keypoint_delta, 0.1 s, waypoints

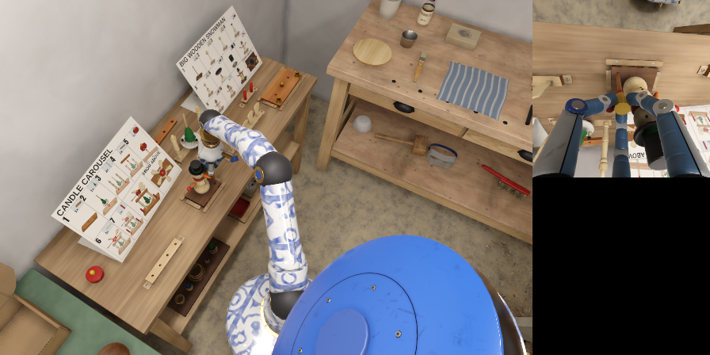R -198 1142 728, -12 99 -3, -82 -12 -56, 14, tips 0 -16 146, 14 8 147, -11 7 146. Base. Camera 1281, 0 86 51, 100 0 0

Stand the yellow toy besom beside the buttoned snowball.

R500502501486499490509502506t501512495i486489491m510496495
